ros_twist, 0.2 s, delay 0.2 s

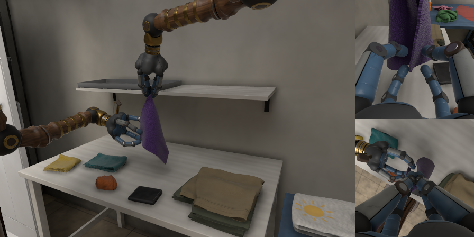R 637 -45 397, 24 28 -93, -26 -90 -34, 1, tips 0 -7 182, 9 2 183, 2 14 183, -12 -1 181. L 609 0 207, 4 -97 -26, -70 -21 68, 44, tips 0 32 179, 32 0 179, 0 -32 179, -32 0 179. Base. Camera -216 -629 545, 85 45 -25, 46 -89 -3

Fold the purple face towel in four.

right_twist: {linear: {x: 0.000, y: 0.000, z: 0.000}, angular: {x: 0.00, y: 0.00, z: 0.00}}
right_gripper: {position: 0.000}
right_thumb: {thumb_x: 0.000, thumb_y: 0.000, thumb_z: 0.000}
right_index: {index_x: 0.000, index_y: 0.000, index_z: 0.000}
right_middle: {middle_x: 0.000, middle_y: 0.000, middle_z: 0.000}
right_ring: {ring_x: 0.000, ring_y: 0.000, ring_z: 0.000}
left_twist: {linear: {x: 0.000, y: 0.000, z: 0.000}, angular: {x: 0.00, y: 0.00, z: 0.00}}
left_gripper: {position: 0.033}
left_thumb: {thumb_x: 0.000, thumb_y: -0.013, thumb_z: 0.000}
left_index: {index_x: -0.020, index_y: 0.000, index_z: 0.000}
left_middle: {middle_x: 0.000, middle_y: 0.016, middle_z: 0.000}
left_ring: {ring_x: 0.019, ring_y: 0.000, ring_z: 0.000}
cmd_vel: {linear: {x: 0.000, y: 0.000}, angular: {z: 0.00}}
